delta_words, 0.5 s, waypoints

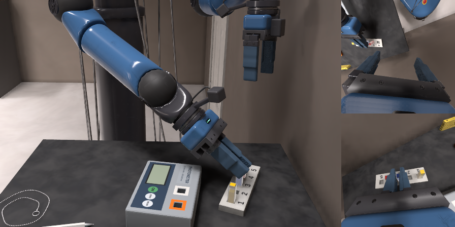R 139 362 582, 73 60 -32, -40 0 -92, 12. L 200 221 757, 2 99 -11, 55 8 83, 94. Camera 1214, 0 39 92, 100 -1 0

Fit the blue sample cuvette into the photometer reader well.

R up 12 tipaway 0 close 4 L right 0
